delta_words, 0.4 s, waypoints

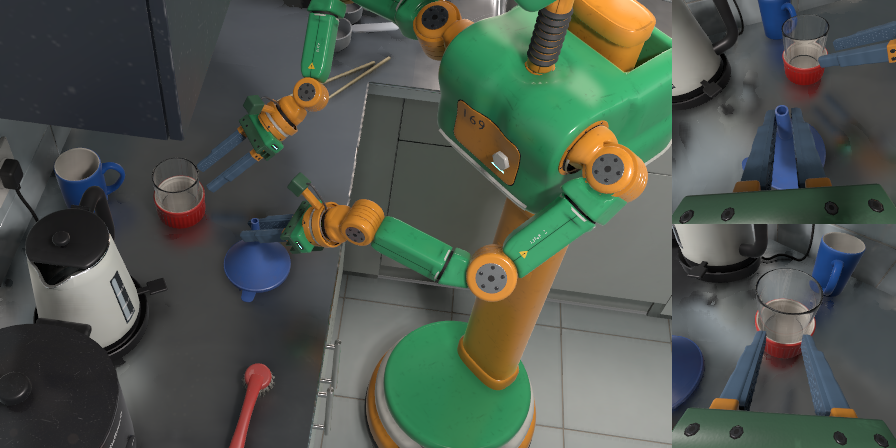R -171 1177 1011, -76 54 -35, -43 -2 90, 40. L -87 1154 874, -75 57 34, 42 0 91, 16. Camera 2071, 3 79 61, 100 -4 0

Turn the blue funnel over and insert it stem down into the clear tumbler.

R right 5 up 4 near 5 tipnear 4 tipright 1 L up 9 near 1 tipaway 1 close 16
